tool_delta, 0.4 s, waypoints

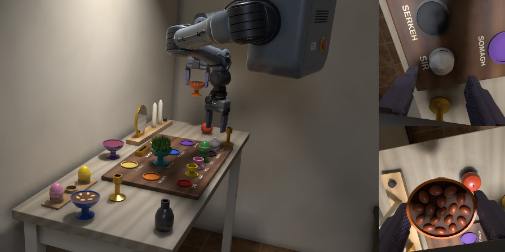R 64 407 2001, 0 100 0, 95 0 -31, 83. L 145 522 1691, 0 100 0, -76 0 65, 64. Base. Camera 634, 2 30 95, 100 -7 0

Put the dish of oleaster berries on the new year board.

R498498500500500500496 L502501500500500500500 B531553576
